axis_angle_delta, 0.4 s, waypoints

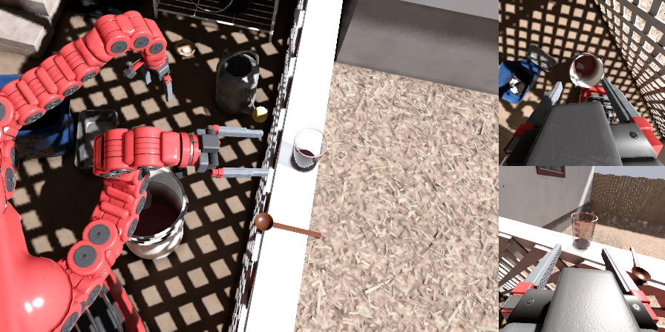R 642 -172 1275, 87 -44 -24, -45 -89 0, 80. L 638 301 918, 0 -1 -100, 24 -97 1, 80. Camera 284 -531 2230, 30 32 -90, 83 -56 8

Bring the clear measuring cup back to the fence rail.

right position: -1.2 0.5 0.1; rotation: 0.28 0.59 -0.76 0.6
left position: 0.0 0.0 0.0
